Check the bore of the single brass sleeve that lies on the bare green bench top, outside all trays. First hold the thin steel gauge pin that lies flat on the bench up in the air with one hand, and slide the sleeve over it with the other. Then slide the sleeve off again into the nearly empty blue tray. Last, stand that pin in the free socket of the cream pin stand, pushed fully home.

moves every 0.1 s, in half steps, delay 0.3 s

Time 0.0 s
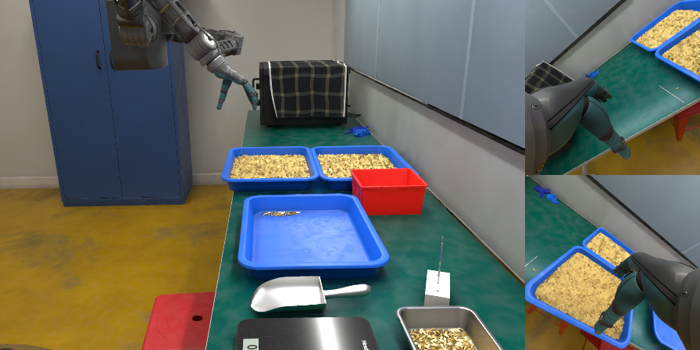C517 R477557636501600500600499500096t515488623i521606624m504606625r487607622e392443633 L470569743500600500400500501096t515512623i521394624m504394625r487393622e462514834

hold
B500498500
B500491499
B500482497
B500472496
B500463495
B501455494
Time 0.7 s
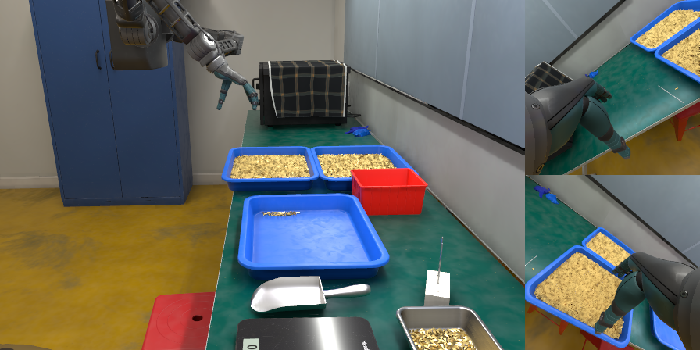C517 R477557634501600500600499500096t515488623i521606624m504606625r487607622e392443631 L470569742500600500400500501096t515512623i521394624m504394625r487393622e462514832

B501448493
B501442492
B502437492
B502433491
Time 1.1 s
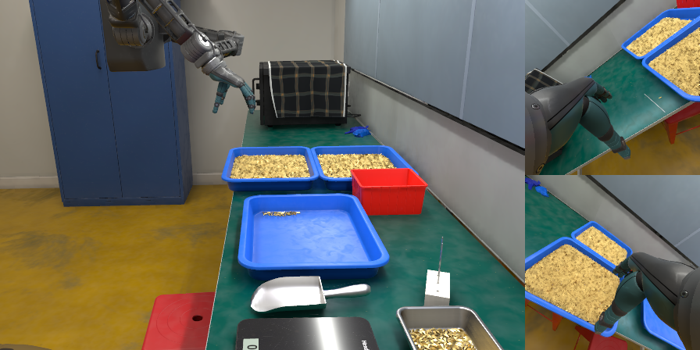C517 R475557616501600500600499498096t515488623i521606624m504606625r487607622e390443617 L470569723500600500400500503096t515512623i521394624m504394625r487393622e463514817

B502430491
B503428490
B504428490
B505429490
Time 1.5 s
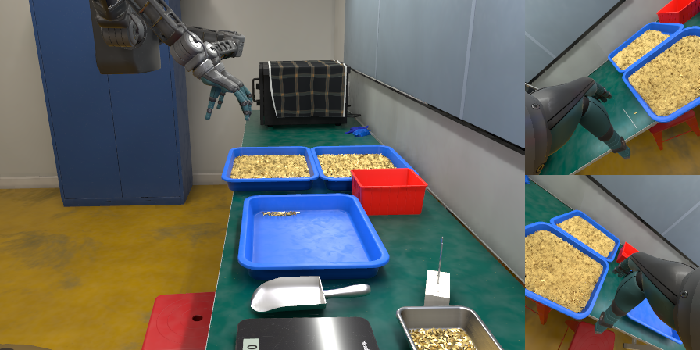C517 R472557586501600500600499495096t515488623i521606624m504606625r487607622e387443590 L470569694500600500400500505096t515512623i521394624m504394625r487393622e465514789

B505431491
B504434491
B505439492
B505444492
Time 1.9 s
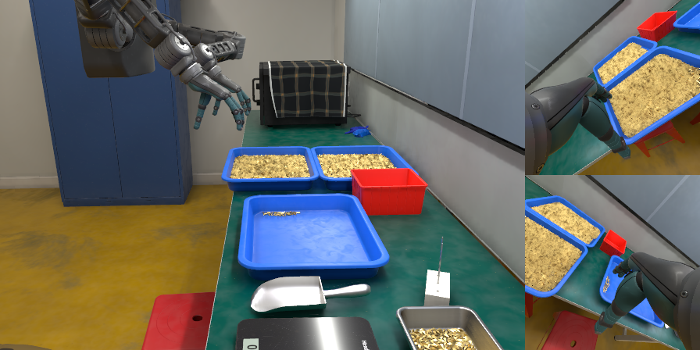C517 R469557553501600500600499493096t515488623i521606624m504606625r487607622e384443560 L469569661500600500400500508096t515512623i521394624m504394625r487393622e467514756

B504451493
B504458494
B504467496
B503475497
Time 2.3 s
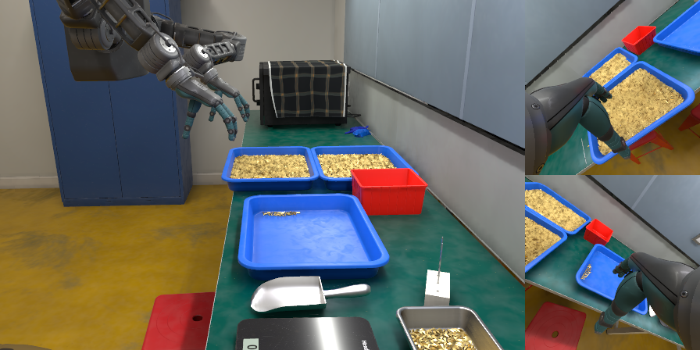C517 R466557526501600500600499490096t515488623i521606624m504606625r487607622e381443533 L469569633500600500401500511096t515512623i521394624m504394625r487393622e469514727

B502485498
B501494499
hold
hold
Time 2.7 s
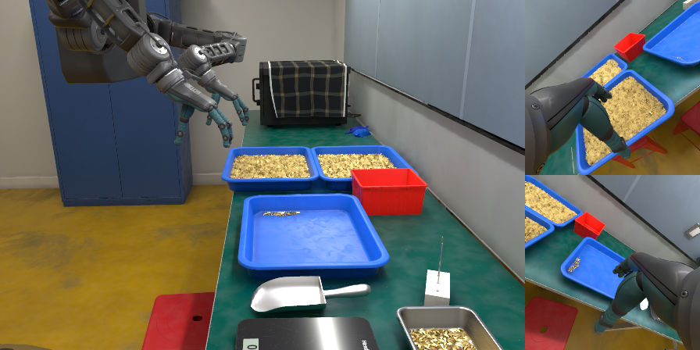C517 R464557511501600500599499489096t515488623i521606624m504606625r487607622e379443518 L468569619500600500401500512096t515512623i521394624m504394625r487393622e470514711

Rm500499500 B500499500
Ri498500500m500485500r500492501
Ri496500500m500453485r500462496
Ri495500500m501445465r502437471
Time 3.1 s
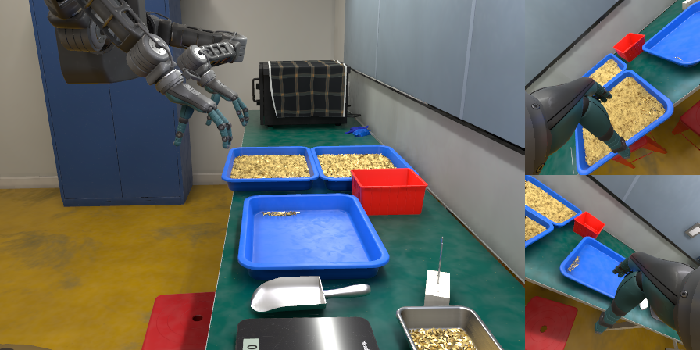C517 R464557511501600500599499489096t515488623i521606624m504606625r487607622e379443517 L468569619500600500401500512096t515512623i521394624m504394625r487393622e470514710

Rm502460454r502448450
Ri498500500m502483465r503474455
Rr501496474
hold
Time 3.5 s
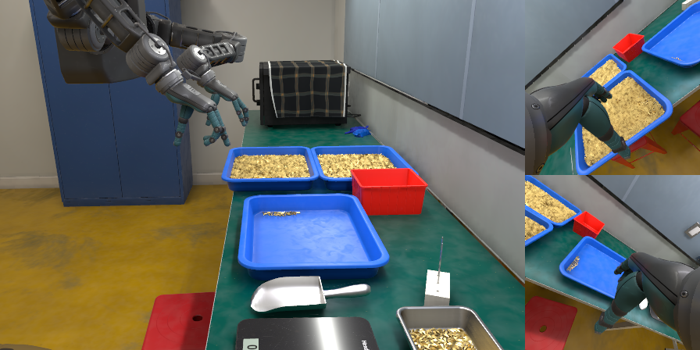C517 R464557511501600500599499489076t515488623i517605624m505552600r488552605e379443517 L468569618500600500401500512096t515512623i521394624m504394625r487393622e470514709

Rr500501495
Lm500501500
Rr500500499 Li498500500m500515500r500508501
Li496500500m500547485r500538496
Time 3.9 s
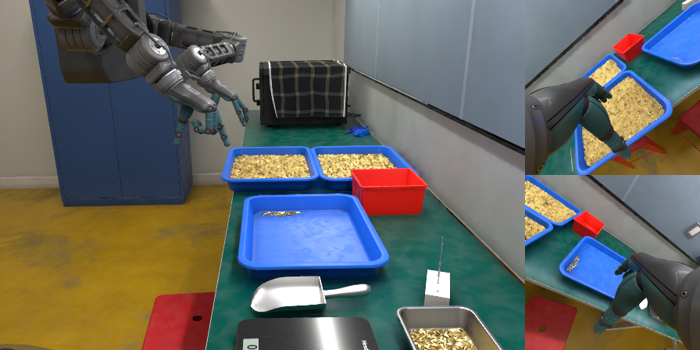C517 R464557511501600500599499489072t515488623i515605624m506543575r490540568e379443517 L468569618500600500401500512096t515512623i521394624m504394625r487393622e470514709

Li495500500m501555465r502563471
Lm502540454r502552450
Li498500500m502517465r503526455
Lr501504474
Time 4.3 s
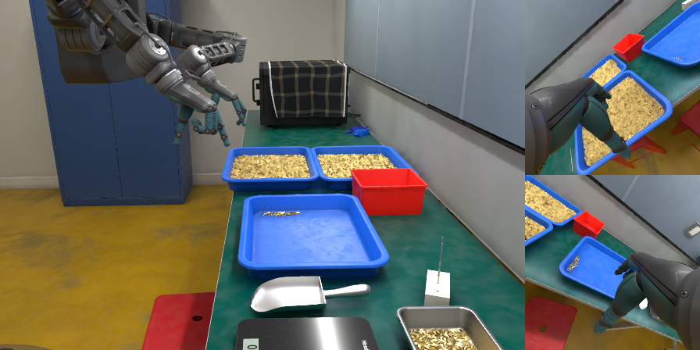C517 R464557511501600500599499489072t515488623i515606624m506543575r490540566e379443517 L468569618500600500401500512086t515512623i518394624m504429618r487420621e470514709

hold
Lr500499496
Lr500500498
Re495504497
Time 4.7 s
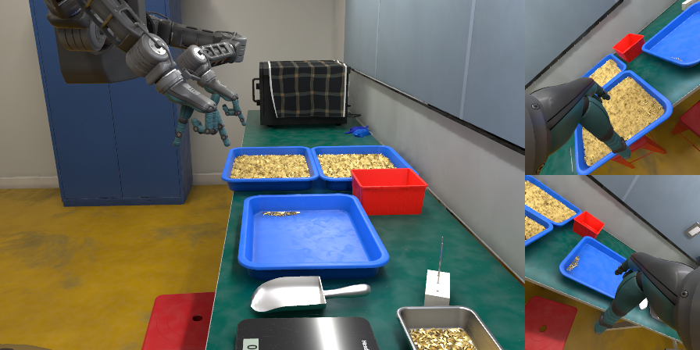C517 R464557511501600500599499489072t515488623i515606624m506543575r490540566e379443517 L468569618500600500401500512072t515512623i515395624m506457575r490460569e470514709

Re491508492
Re487512490
Re483514488
Re482520487
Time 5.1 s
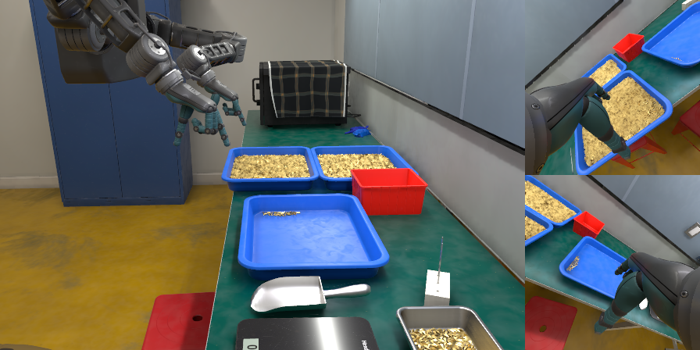C517 R464557511501600500599499489072t515488623i515606624m506543575r490540566e379443516 L468569618500600500401500512072t515512623i515394624m506457575r490460566e470514709

Re476524483
Re471530480
Re466538476
Re463544476
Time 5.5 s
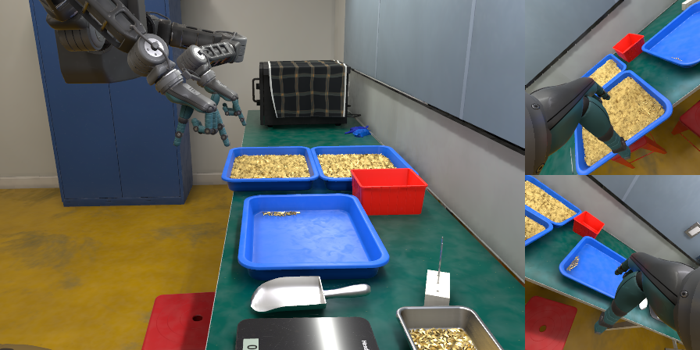C517 R464557510501600500599499489072t515488623i515606624m506543575r490540566e376446514 L468569618500600500401500512072t515512623i515394624m506457575r490460566e470513709

Re464546478
Re465548479
Re467548481
Re472546484
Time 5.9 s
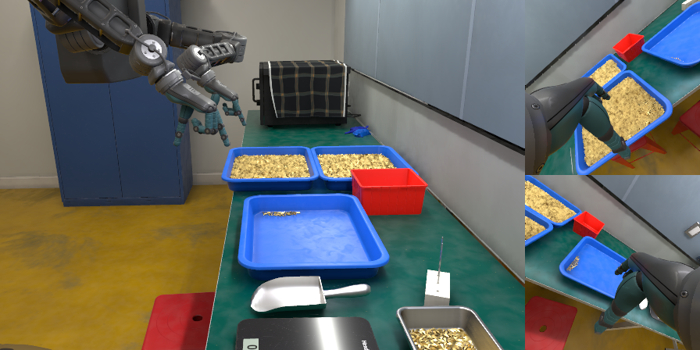C517 R464557510501600500599499489072t515488623i515606624m506543575r490540566e369453509 L468569618500600500401500512072t515512623i515394624m506457575r490460566e470513709

Re473546486
Re477546488
Re478544489
Re482542491
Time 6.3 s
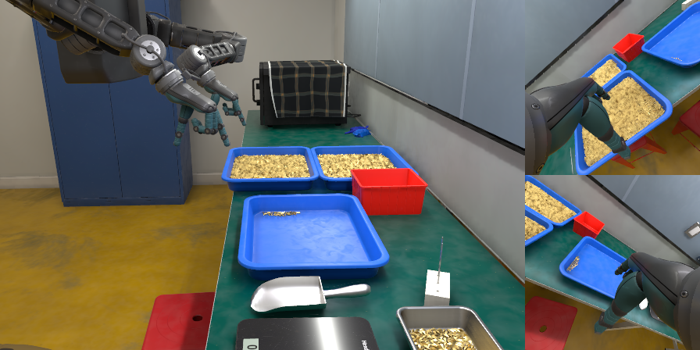C517 R464557510501600500599499489072t515488623i515606624m506543575r490540566e362463505 L468569618500600500401500512072t515512623i515394624m506457575r490460566e470513709

Re484540493
R501500502e485536494
Re488538494
Re486534496
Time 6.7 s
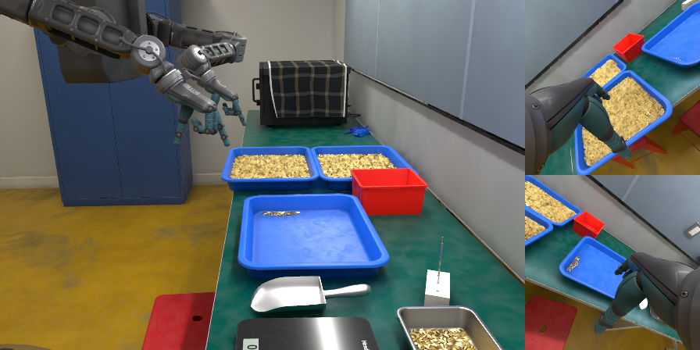C517 R464557510501600500599499489072t515488623i515606624m506543575r490540566e357472503 L468569618500600500401500512072t515512623i515394624m506457575r490460566e470513709

Re489532496
R501500502t500503501i500497501e492532496 L501500502t500497501i500503501
R516502533500498500500t500512501i500489501e511532491 L512500521500508500500t500488502i500511502
R533508573500496500500i500489501 L526502546498516501500t500489501i500511501
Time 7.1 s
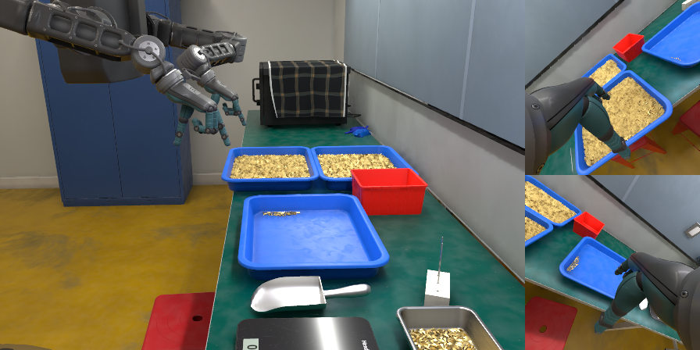C517 R464557511501600500599499489072t515488623i515606624m506543575r490540566e354480502 L468569618500600500401500512072t515512623i515394624m506457575r490460566e470513709

R547510600498494501500t500511500i500487497 L536502564497520503500t500488500i500513497
R548510605t500509495i500487488 L538500567497522503500t500492496i500511491
R547508600497496500500t500511489i500486483 L536502564497524503500t500490490i501514483e471476595
R545508600499494498500t501512483i501490486 L533502563497524503500t501488483i501511486
